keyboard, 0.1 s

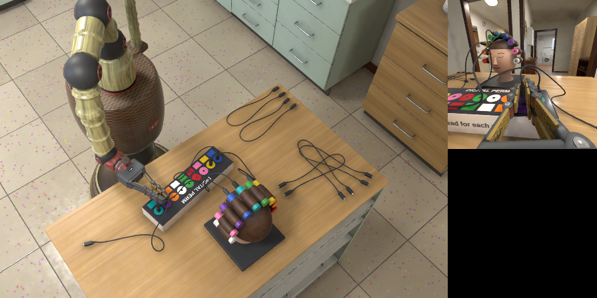R -181 1499 794, 79 4 -61, -61 -2 -79, 12. Base. Camera 2437, 2 83 56, 100 -2 0

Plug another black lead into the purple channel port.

> f2 x12
